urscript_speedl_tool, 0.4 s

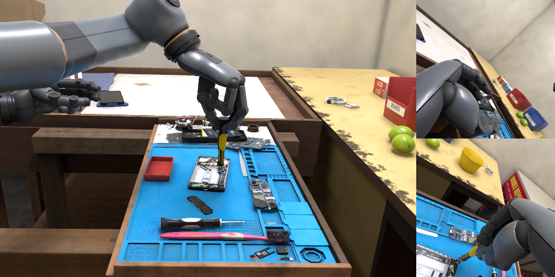R 33 219 649, 7 100 -4, 95 -8 -29, 4, tips 16 35 122, 24 55 124, 6 56 124, -14 43 56. L -231 203 742, 100 6 -5, -6 5 -100, 42, tips 17 -17 124, 26 -76 124, 6 -75 124, -13 -41 66. Camera 353, 1 36 93, 100 -3 0

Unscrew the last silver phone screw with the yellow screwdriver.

speedl(in_tool([0.007, 0.008, 0.002, 0.03, -0.09, 1.11]), a=5) # right
rq_move(255) # right
set_thumb([0.000, 0.000, 0.000]) # right
set_index([0.000, 0.000, 0.000]) # right
set_middle([0.000, 0.000, 0.000]) # right
set_ring([0.000, 0.000, 0.000]) # right
speedl(in_tool([0.000, -0.001, 0.000, 0.00, 0.00, 0.00]), a=5) # left
rq_move(144) # left
set_thumb([0.000, 0.000, 0.000]) # left
set_index([0.000, 0.000, 0.000]) # left
set_middle([0.000, 0.000, 0.000]) # left
set_ring([0.000, 0.000, 0.000]) # left
